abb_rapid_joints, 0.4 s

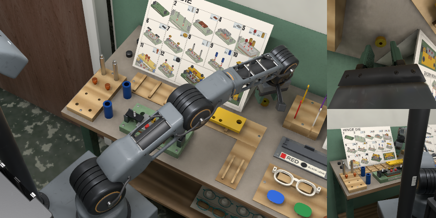R joints 13 60 39 8 78 -73, 683 -124 43, 7 12 -99, -85 53 0, 42. Torso joints 360. Base. Camera -247 -487 1152, 47 41 -78, 67 -74 1
MoveAbsJ [13.4,60.1,39.4,7.6,78.2,-72.7], vmax, fine, tool0;
g_MoveTo 42.5;
Set_torso [360.2];
Set_base [0.0,0.0,0.0];

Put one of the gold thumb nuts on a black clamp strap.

MoveAbsJ [13.4,60.1,40.0,7.7,77.5,-72.7], vmax, fine, tool0;
Set_base [0.2,0.0,0.0];
